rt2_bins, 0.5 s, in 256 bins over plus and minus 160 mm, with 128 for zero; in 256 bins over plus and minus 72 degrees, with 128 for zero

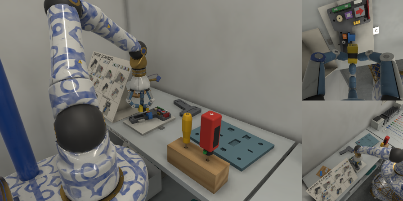R 422 266 889, -1 0 -100, -68 -73 0, 25, tips 0 -21 133, 18 11 133, -16 9 132. Base. Camera -70 -424 1303, 57 71 -42, 77 -64 -5

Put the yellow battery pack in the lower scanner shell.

0 122 144 102 128 128 127 237 128 128 128 128 128 128 128 128 128 128 128 128
